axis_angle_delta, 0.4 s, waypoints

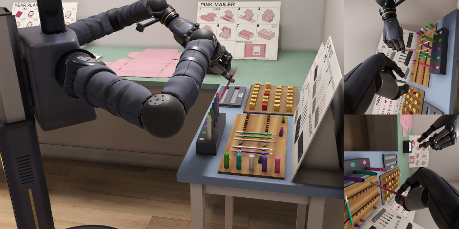R 505 -264 191, 68 -12 -73, 20 98 3, 0, tips 16 39 124, 16 56 125, 6 43 67, -10 41 60, -21 40 54. L 490 -79 227, 43 -22 -87, 3 97 -23, 9, tips 15 -30 124, 15 -63 125, 6 -44 74, -10 -40 66, -21 -39 60. Base. Camera -205 -1308 615, 40 83 -39, 89 -45 -5

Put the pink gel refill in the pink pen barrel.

right position: -0.4 4.5 2.7; rotation: -0.04 -0.88 0.47 16.7; gripper: 0.0; thumb: 0.0 0.4 -0.1; index: 0.1 -0.4 -0.2; middle: 0.0 0.0 0.0; ring: 0.0 0.0 0.0; little: 0.0 0.0 0.0
left position: 0.0 0.0 0.0; thumb: 0.0 0.0 0.0; index: 0.0 -0.1 0.0; middle: 0.0 0.0 0.0; ring: 0.0 0.0 -0.1; little: 0.1 0.0 -0.1
base: 0.0 0.0 0.0
